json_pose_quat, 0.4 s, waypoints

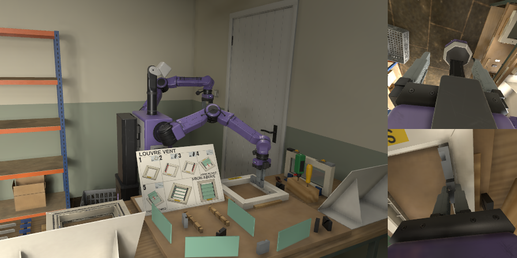R 544 -484 78, 0 1 -100, 100 4 0, 15. L 523 181 371, 0 0 -100, 0 -100 0, 94. Base. Camera -461 -1753 708, 41 89 -22, 91 -41 3
{"right": {"position": [0.544, -0.484, 0.078], "rotation": [0.001, -0.693, -0.721, -0.002], "gripper": 0.015}, "left": {"position": [0.523, 0.181, 0.371], "rotation": [0.000, -1.000, 0.000, 0.000], "gripper": 0.094}, "base": [0.000, 0.000, 0.000]}

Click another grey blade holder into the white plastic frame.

{"right": {"position": [0.544, -0.484, 0.060], "rotation": [-0.002, -0.694, -0.720, -0.001], "gripper": 0.000}, "left": {"position": [0.523, 0.182, 0.370]}}
